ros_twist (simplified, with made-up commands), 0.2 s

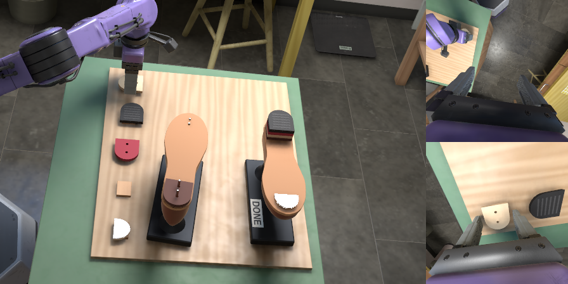R 506 -5 37, 0 0 -100, -14 -99 0, 67. L 556 188 354, 0 0 -100, 0 100 0, 94. Base. Camera 324 -1273 1250, 21 64 -74, 98 -16 14

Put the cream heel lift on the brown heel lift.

right_twist: {linear: {x: 0.003, y: 0.000, z: -0.012}, angular: {x: 0.00, y: 0.00, z: 0.00}}
right_gripper: {position: 0.067}
left_twist: {linear: {x: 0.000, y: 0.000, z: 0.000}, angular: {x: 0.00, y: 0.00, z: 0.00}}
left_gripper: {position: 0.094}
cmd_vel: {linear: {x: 0.000, y: 0.000}, angular: {z: 0.00}}
